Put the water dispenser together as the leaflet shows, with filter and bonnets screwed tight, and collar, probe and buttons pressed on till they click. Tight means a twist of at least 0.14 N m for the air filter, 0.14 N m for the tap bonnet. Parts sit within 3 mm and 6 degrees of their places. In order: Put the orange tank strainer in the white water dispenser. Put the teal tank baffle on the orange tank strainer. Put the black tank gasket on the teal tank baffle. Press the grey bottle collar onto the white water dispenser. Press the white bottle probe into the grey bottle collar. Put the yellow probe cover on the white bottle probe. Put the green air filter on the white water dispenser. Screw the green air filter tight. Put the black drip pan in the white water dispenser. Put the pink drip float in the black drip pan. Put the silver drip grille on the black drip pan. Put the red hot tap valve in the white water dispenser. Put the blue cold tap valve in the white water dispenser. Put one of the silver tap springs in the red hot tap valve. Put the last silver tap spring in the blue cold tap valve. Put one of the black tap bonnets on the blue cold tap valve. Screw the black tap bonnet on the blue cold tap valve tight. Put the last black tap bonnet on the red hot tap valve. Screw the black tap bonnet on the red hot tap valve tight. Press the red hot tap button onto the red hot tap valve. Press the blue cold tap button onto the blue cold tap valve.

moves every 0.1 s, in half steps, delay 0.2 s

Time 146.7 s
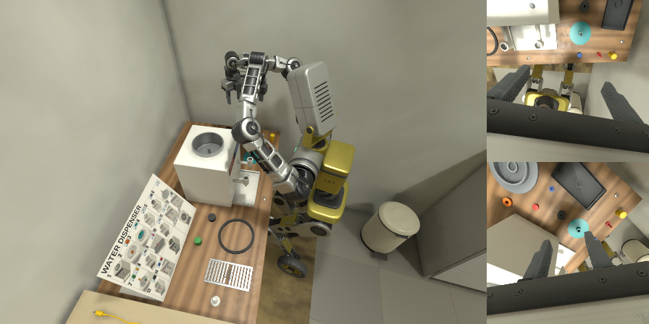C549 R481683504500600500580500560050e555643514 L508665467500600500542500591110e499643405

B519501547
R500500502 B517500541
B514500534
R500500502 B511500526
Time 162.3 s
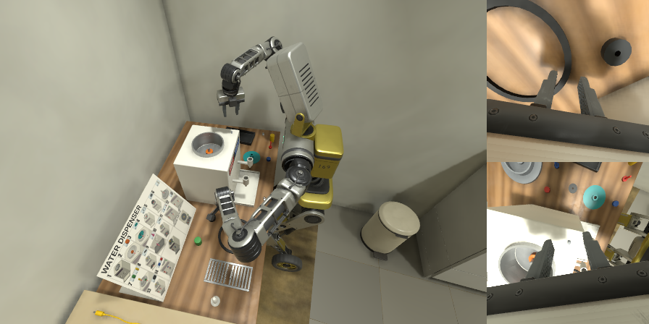C549 R485673467494599516597501526045e531620516 L475760378500600500445500583033e497676316

R546594550522502504500
R540600542518500504500e494508506
R534604532516498502500
R530606526514496502500
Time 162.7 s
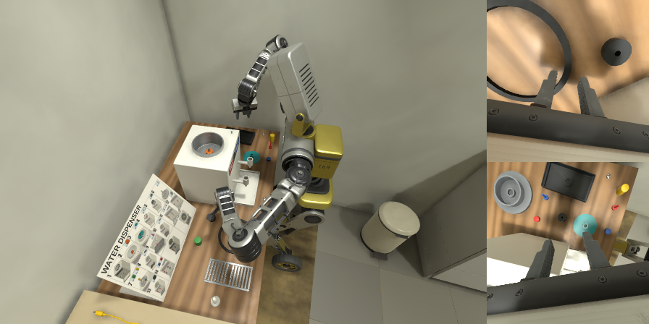C549 R497690481491594534597501524045e536622524 L475760378500600500445500583033e497676316

R526608522510494502500
R524610516508494502500e434526468
R518612508508492502500
R512612502506490502500e406570462
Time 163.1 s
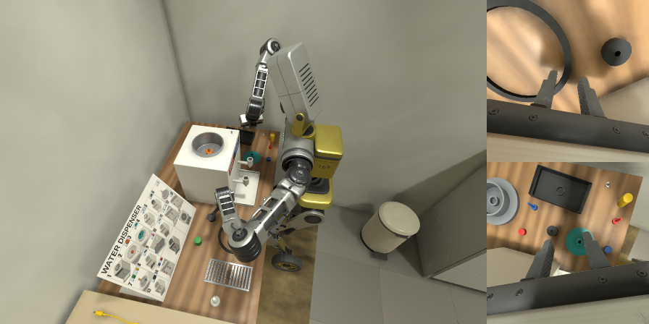C549 R504714488488589544596500526045e528626522 L475760378500600500445500583033e497676316

R510612496504490502500e406614486
R508612490504490502500e416642496
R504598484502490502500e440640498
R500576482502492502500e464616500
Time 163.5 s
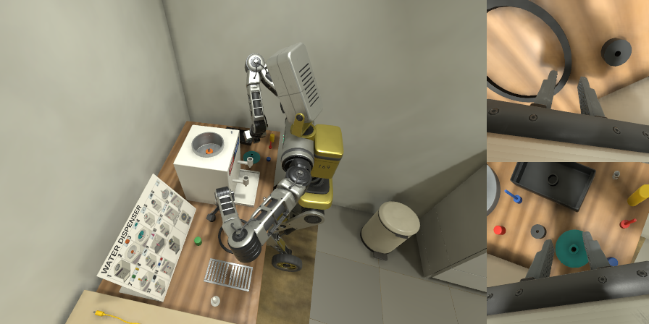C549 R507739489484586548594500533045e508642514 L475760378500600500445500583033e497676316

R500548488502494502500e484580504
Re496532502
hold
hold
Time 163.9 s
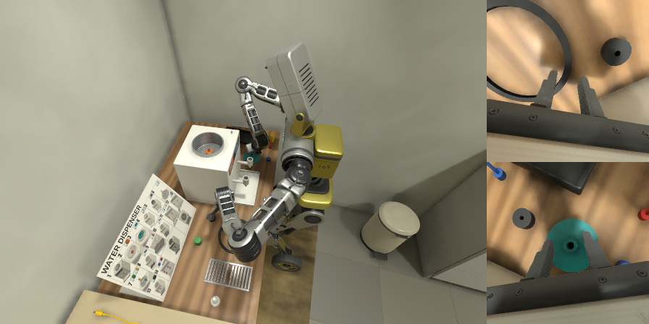C549 R508757485480585548592500538045e499667513 L475760378500600500445500583033e497676316

R498502500
R498512500e502522510
R500524500e504544518
R500530502
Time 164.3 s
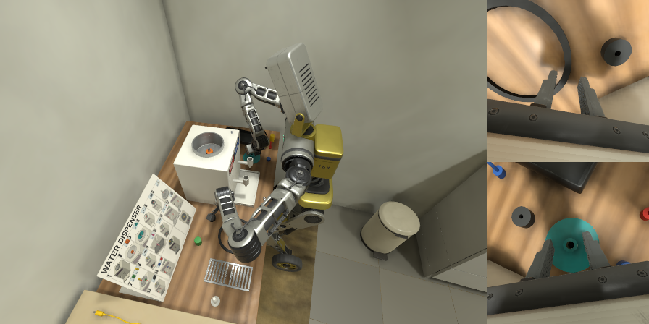C549 R507757485480585548592500539045e499670514 L475760378500600500445500583033e497676316

R500528500
R500522500e498520500
R500516500e504524508
R500510500
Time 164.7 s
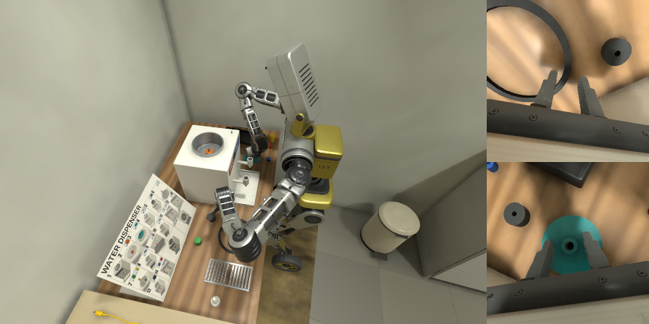C549 R507763485480585548592500539045e499677515 L475760378500600500445500583033e497676316

hold
hold
R500500500500500500460
R500500500500500500460
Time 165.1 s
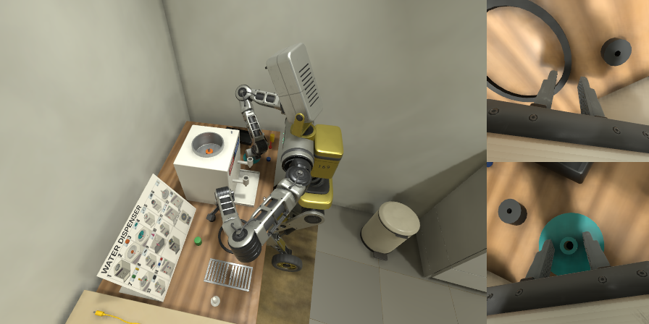C549 R507765485480585548592500539045e499679516 L475760378500600500445500583033e497676316

R500500500500500500460
hold
hold
hold
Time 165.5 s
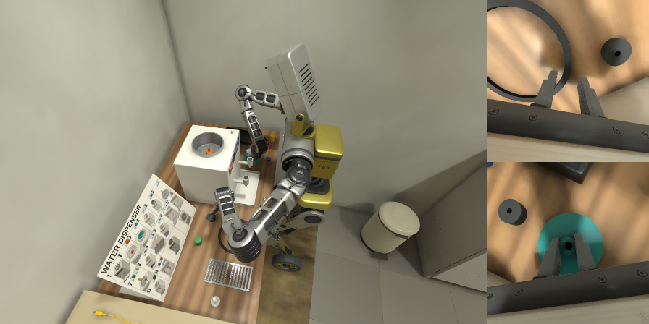C549 R507765485480585548592500539022e499679516 L475760378500600500445500583033e497676316

R502484502
R504464500
R512434494502504500500
R518408490504506502500
R512392490506506502500
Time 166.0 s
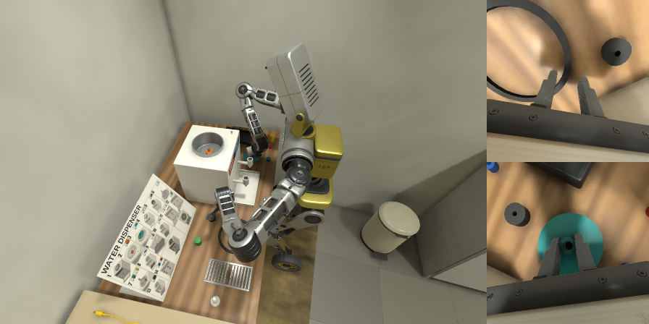C549 R508759485480585548592500538022e500676517 L475760378500600500445500583033e497676316

R500384492508506502500e512416492
R490382494508504502500e524392486
R486384494508502502500e536388492
R480384494506502502500e554388496
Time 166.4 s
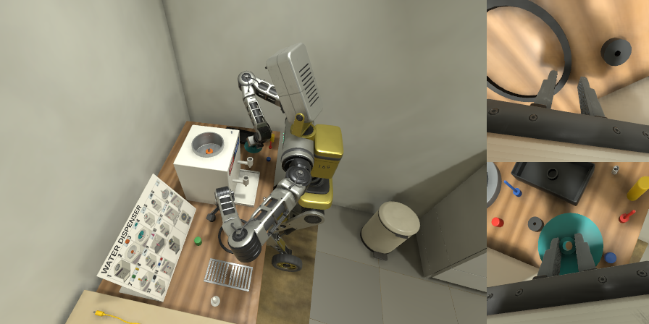C549 R510735483480583552594500534022e501661517 L475760378500600500445500583033e497676316

R472384496506502502500e566392498
R468386494506500502500e568408498
R464388492504496500500e570420494
R460388492504494500500e570432494
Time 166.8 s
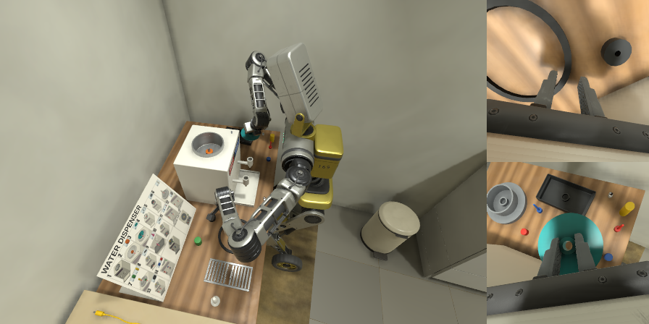C549 R504706482479580557594501534022e516632516 L475760378500600500445500583033e497676316

R456390492504492502500e564446490
R454392490502490502500e546464492
R450394490502488502500e538470488
R446396488502484502500e532470480
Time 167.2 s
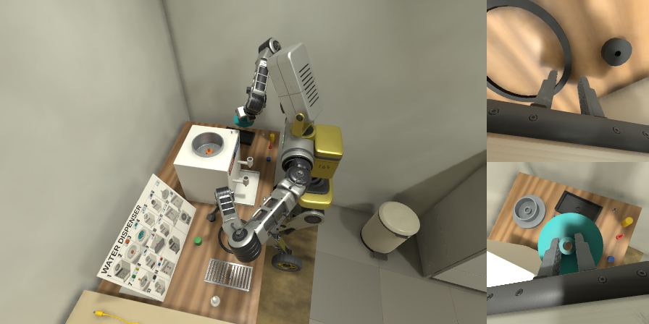C549 R496685480476579557592500538022e528622515 L475760378500600500445500583033e497676316

R442398484502482500500e516480478
R436402480500480500500e500490476
R430410474500476500500e488494472
R424420464500474500500e476496462
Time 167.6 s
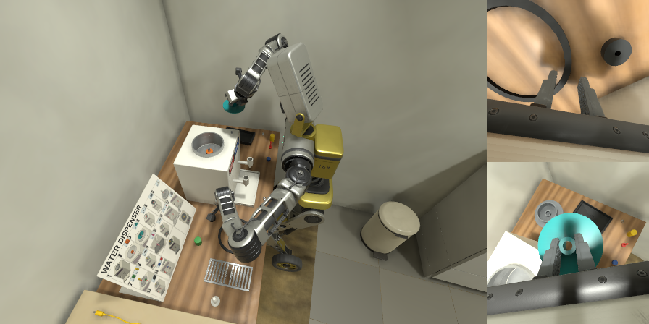C549 R484662477470579554587500549022e534616511 L475760378500600500445500583033e497676316

R416438452498472500500e466500452
R416480438498468500500
R424524426498466498500
R442564426498464498500
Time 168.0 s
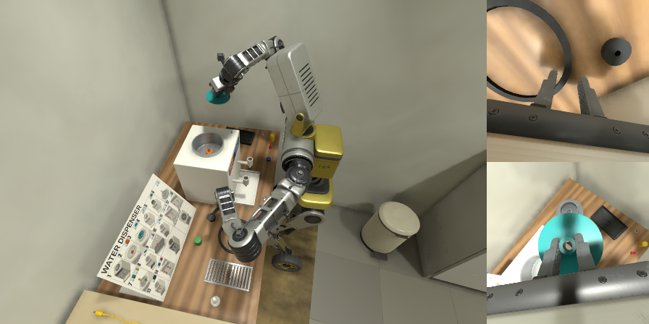C549 R467646468461580545575500566022e529615503 L475760378500600500445500583033e497676316

R460590430496464498500
R478604436496462496500
R488610440496460494500
R494612444496458494500
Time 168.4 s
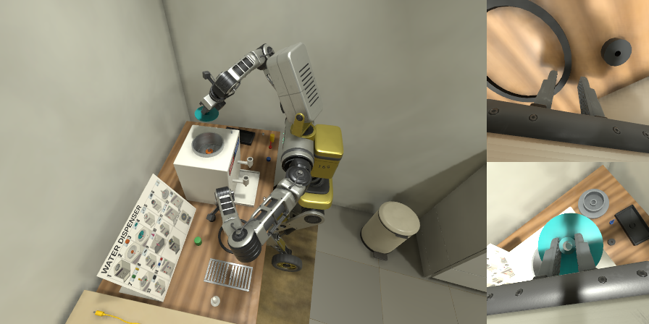C549 R456660452452582532555500583022e519620497 L475760378500600500445500583033e497676316

R500608448496460494500
R502590458496466494500
R502566470498474496500
R502536484
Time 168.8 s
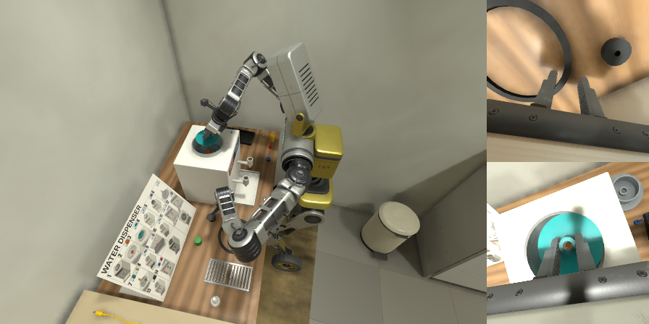C549 R455684440448584515528500596022e511629498 L475760378500600500445500583033e497676316

R502512496500496498500
R502500500
hold
hold
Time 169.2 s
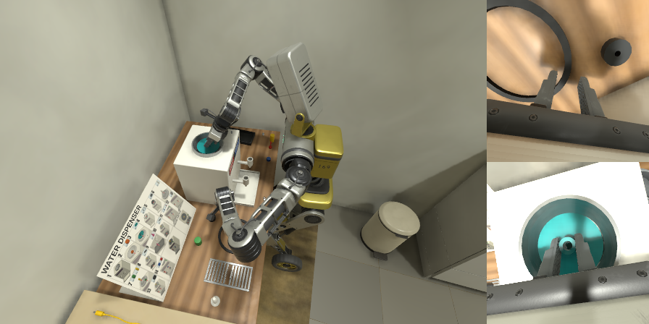C549 R455691437449585510519500598022e507633499 L475760378500600500445500583033e497676316

R500500498
R500504498
R502508498
R502510498
R500510500498500500500
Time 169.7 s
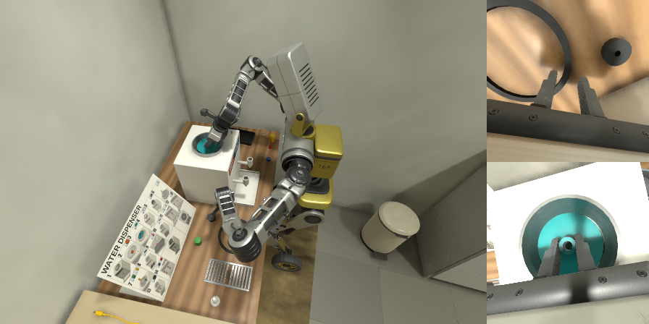C549 R455691437449585510519500598022e507633499 L475760378500600500445500583033e497676316

R500512500
R500512500
R500510500
R500510500
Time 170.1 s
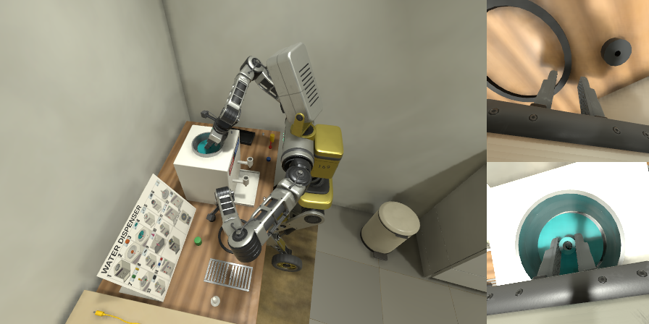C549 R455694437449585509519501598022e507634499 L475760378500600500445500583033e497676316

R502512500
R502512500
R502512500
R502512500
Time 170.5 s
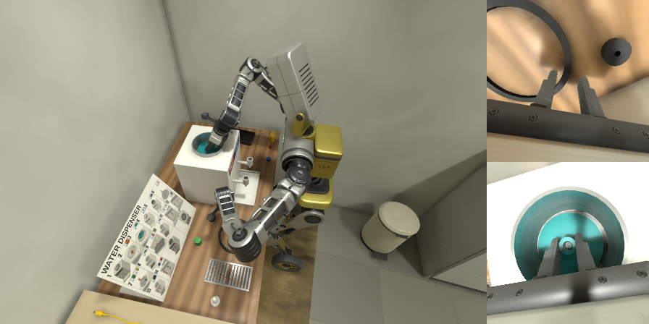C549 R455696437448585509519501598022e506635499 L475760378500600500445500583033e497676316

R502510500
R502510500
R502512500
R502510500
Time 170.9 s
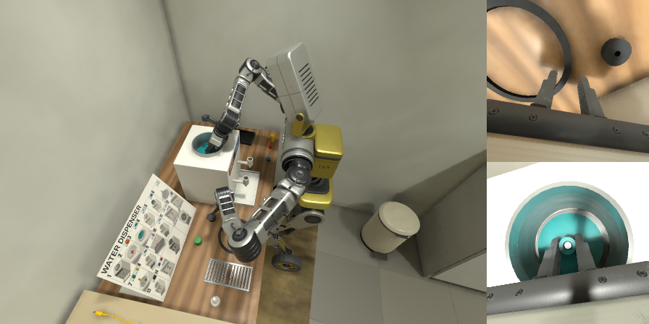C549 R455698437448585509519501598022e505636499 L475760378500600500445500583033e497676316

hold
hold
R500500500500500500500
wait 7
R500500500500500500515 L500516500
R500500500500500500513 L500532498
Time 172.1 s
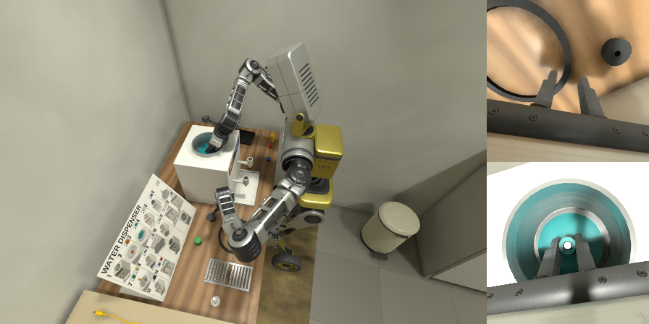C549 R455699437448585510519501598022e505636499 L475760378500600500445500583033e497676316

L502534498
R500496500 L500526500500500500467
R500480500 L500514500
R500460500
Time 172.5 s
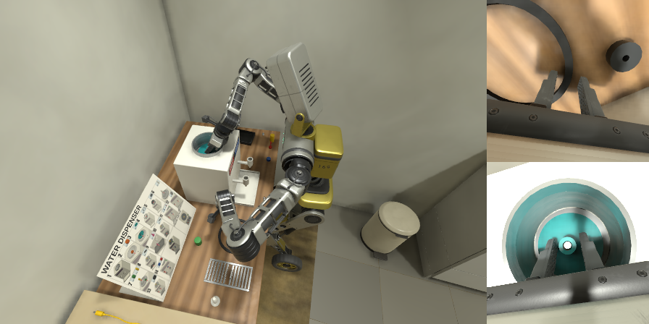C549 R455699437448585510519501598035e505637499 L476766378500600500445500583028e496678317

R500452500500500498500
R500452500
R500470500
hold
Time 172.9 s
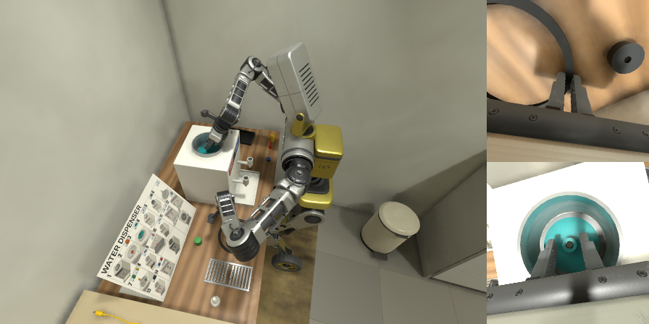C549 R455691437449585510519500598035e507634499 L476767378500600500445500583010e495678317

R498500500
hold
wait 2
R496480520500512496525 L500488502
R492456542498526490500 L498468498
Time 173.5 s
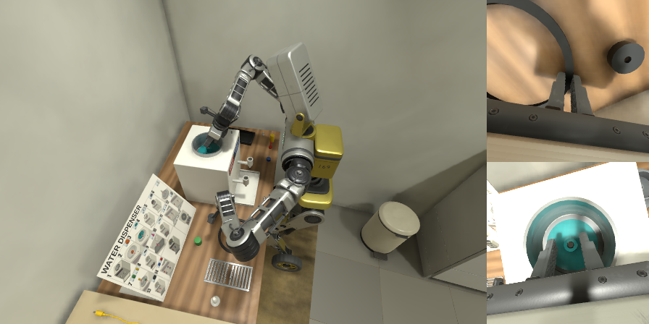C549 R455688437449585510519501598035e508633499 L476767378500600500445500583010e495678317

R484444568496538486500 L484438484500512500500
R478446590494546484500 L470412468500526500500
R472464598490550482500 L466396470502532498500
R470482594488552482500 L468390482500534498500
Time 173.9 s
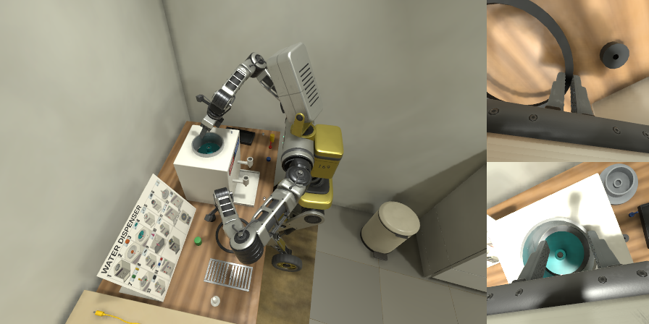C549 R452679448459589518541500591060e509631501 L473757375500600500450500587010e498676315

R466502586488554484500 L472388498498534498500e504462500
R464518578488554486500 L478386512500532498500
R464528568488552488500 L484388524500530498500
R464532558486552490500 L488392536498530498500
